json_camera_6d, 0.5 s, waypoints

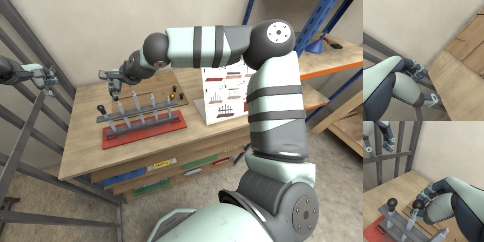R -242 -101 494, -50 66 56, -47 -75 46, 19, tips 13 22 104, 18 53 105, 3 54 105, -10 48 102. L -438 -113 475, 0 49 87, 31 83 -46, 46, tips 13 -10 104, 18 -68 105, 3 -68 105, -11 -69 102. Base. Head -30 52. Camera 575, 0 -62 -78
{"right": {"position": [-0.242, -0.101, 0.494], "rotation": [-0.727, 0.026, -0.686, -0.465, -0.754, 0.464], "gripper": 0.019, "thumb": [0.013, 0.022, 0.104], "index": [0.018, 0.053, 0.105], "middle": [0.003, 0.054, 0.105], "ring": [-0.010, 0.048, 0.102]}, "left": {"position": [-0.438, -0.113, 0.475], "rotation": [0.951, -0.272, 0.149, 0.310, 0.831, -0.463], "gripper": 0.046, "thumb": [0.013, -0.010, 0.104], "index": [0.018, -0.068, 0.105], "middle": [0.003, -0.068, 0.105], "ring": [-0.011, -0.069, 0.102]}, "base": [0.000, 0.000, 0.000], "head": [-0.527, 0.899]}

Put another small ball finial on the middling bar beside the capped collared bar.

{"right": {"position": [-0.241, -0.095, 0.504], "rotation": [-0.728, 0.026, -0.685, -0.465, -0.754, 0.464], "gripper": 0.004, "thumb": [0.015, 0.035, 0.101], "index": [0.018, 0.045, 0.103], "middle": [0.003, 0.050, 0.104], "ring": [-0.010, 0.048, 0.102]}, "left": {"position": [-0.438, -0.113, 0.475], "rotation": [0.951, -0.271, 0.149, 0.310, 0.831, -0.462], "gripper": 0.046, "thumb": [0.013, -0.010, 0.104], "index": [0.018, -0.068, 0.105], "middle": [0.003, -0.068, 0.105], "ring": [-0.011, -0.069, 0.102]}, "base": [0.000, 0.000, 0.000], "head": [-0.527, 0.899]}
